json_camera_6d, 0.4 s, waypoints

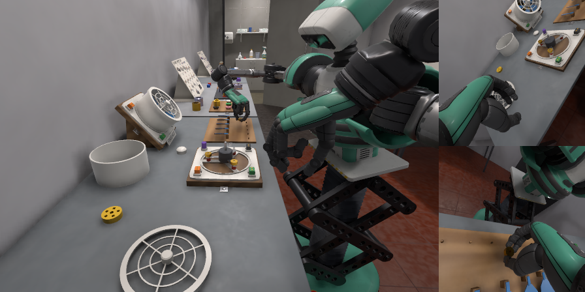R 96 -129 1023, 1 90 43, 83 23 -51, 13, tips 15 34 124, 23 63 125, 5 60 124, -10 41 58, -21 40 53. L 127 32 364, 2 90 44, 87 20 -44, 24, tips 15 -27 124, 24 -67 125, 6 -66 125, -10 -41 66, -21 -39 60. Camera 1237, -1 -90 -43
{"right": {"position": [0.096, -0.129, 1.023], "rotation": [0.558, -0.362, 0.747, 0.830, 0.231, -0.508], "gripper": 0.013, "thumb": [0.015, 0.034, 0.124], "index": [0.023, 0.063, 0.125], "middle": [0.005, 0.060, 0.124], "ring": [-0.010, 0.041, 0.058], "little": [-0.021, 0.040, 0.053]}, "left": {"position": [0.127, 0.032, 0.364], "rotation": [0.488, -0.393, 0.780, 0.873, 0.202, -0.444], "gripper": 0.024, "thumb": [0.015, -0.027, 0.124], "index": [0.024, -0.067, 0.125], "middle": [0.006, -0.066, 0.125], "ring": [-0.010, -0.041, 0.066], "little": [-0.021, -0.039, 0.060]}}

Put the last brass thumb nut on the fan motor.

{"right": {"position": [0.094, -0.132, 1.007], "rotation": [0.521, -0.372, 0.768, 0.853, 0.214, -0.475], "gripper": 0.000, "thumb": [0.017, 0.048, 0.119], "index": [0.022, 0.055, 0.123], "middle": [0.005, 0.053, 0.121], "ring": [-0.010, 0.042, 0.057], "little": [-0.021, 0.041, 0.051]}, "left": {"position": [0.127, 0.032, 0.364], "rotation": [0.488, -0.393, 0.780, 0.873, 0.202, -0.444], "gripper": 0.024, "thumb": [0.015, -0.027, 0.124], "index": [0.024, -0.067, 0.125], "middle": [0.006, -0.067, 0.125], "ring": [-0.010, -0.041, 0.066], "little": [-0.021, -0.039, 0.060]}}
